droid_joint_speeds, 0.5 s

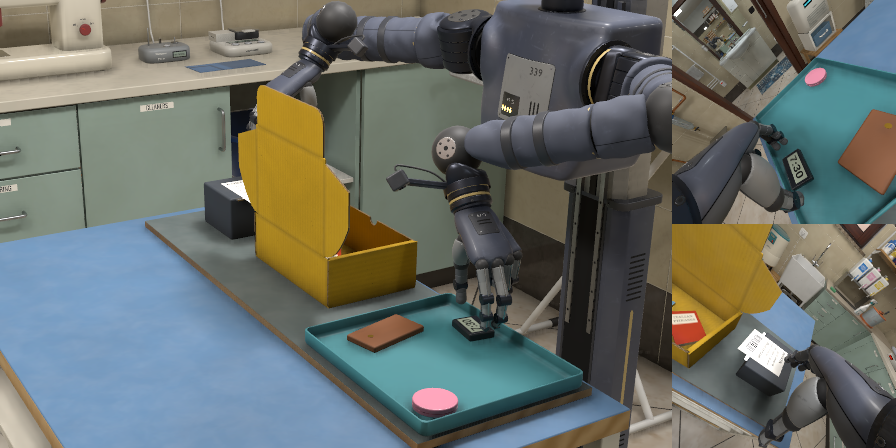R joints 75 68 -60 135 64 -89 63, 448 -242 1038, 0 0 -100, 100 0 0, 96, tips 15 -12 123, 21 106 124, 4 106 125, -13 107 122, -28 104 102. L joints 103 53 -115 117 68 -103 143, 470 321 933, 0 0 -100, -18 -98 0, 71, tips 14 -3 124, 24 -90 125, 6 -90 125, -10 -40 66, -22 -39 59. Torso joints 677. Base. Camera 1355 1385 1562, -49 -80 -35, -85 52 1

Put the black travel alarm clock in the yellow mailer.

[0.00, 0.00, 0.00, 0.00, 0.00, 0.00, 0.00, 0.00, 0.000, 0.000, 0.000, 0.000, 0.000, 0.000, 0.000, 0.000, 0.000, 0.000, 0.000, 0.000, 0.000, 0.000, 0.000, -0.11, -0.03, -0.03, -0.05, -0.09, 0.07, 0.04, 0.43, 0.001, -0.019, 0.000, 0.000, 0.019, 0.000, 0.000, 0.019, 0.000, 0.000, 0.000, 0.000, 0.000, 0.000, 0.000, 0.000, 0.000, 0.000, 0.000]
